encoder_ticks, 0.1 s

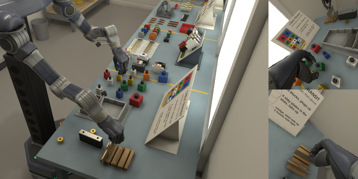R joints -2 44 33 74 -5 -79 -30, 619 -334 126, 0 0 -100, 100 -1 0, 0, tips 15 40 125, 24 55 126, 7 55 125, -10 40 60, -21 40 54. L joints 64 40 -81 114 41 -77 5, 448 151 132, 0 0 -100, -86 51 0, 32, tips 15 -23 124, 24 -70 125, 6 -71 125, -10 -40 66, -21 -39 60. Torso joints 637. Base. Camera 877 -953 960, -22 74 -63, 95 32 5
2030,2545,2423,2890,1993,1153,1705,0,15,40,125,24,55,126,7,55,125,-10,40,60,-21,40,54,2778,2503,1123,3350,2510,1172,2104,32,15,-23,124,24,-70,125,6,-71,125,-10,-40,66,-21,-39,60,637,0,0,2048

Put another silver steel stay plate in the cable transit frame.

1977,2515,2411,2999,1980,1094,1748,0,17,52,121,22,49,124,6,49,123,-10,41,57,-21,41,52,2780,2503,1122,3351,2510,1172,2104,32,15,-23,124,24,-71,125,6,-71,125,-10,-41,66,-21,-39,60,637,0,0,2048
